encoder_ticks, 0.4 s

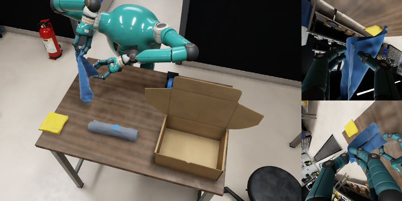R joints 164 49 -86 80 -83 107 91, 542 -87 373, 53 -23 -82, -69 44 -57, 0, tips 0 -5 145, 12 1 145, -12 5 148. L joints 129 73 -84 124 -108 20 141, 505 -53 200, 37 -85 -38, 85 47 -22, 27, tips 0 23 145, 12 -21 147, -12 -22 147. Torso joints 350. Base. Camera 1321 470 1184, -58 -15 -80, -25 97 1
3918,2608,1064,2957,1102,3264,3083,0,0,-5,145,12,1,145,-12,5,148,3518,2874,1097,3461,821,2281,3656,27,0,23,145,12,-21,147,-12,-22,147,350,0,0,2048

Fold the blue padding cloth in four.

3918,2608,1064,2957,1102,3264,3083,0,0,21,129,12,-17,135,-12,-21,134,3518,2874,1097,3461,822,2281,3656,10,0,15,146,12,-11,147,-12,-13,147,350,0,0,2048
